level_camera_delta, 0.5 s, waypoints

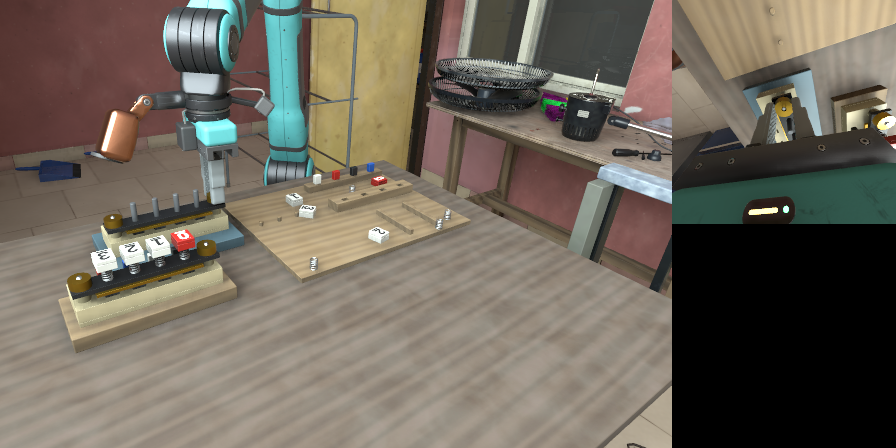R -176 322 699, 0 100 0, 52 0 -85, 23. Camera 402, 2 47 88, 100 -5 0

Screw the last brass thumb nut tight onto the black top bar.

R500500500500633500498
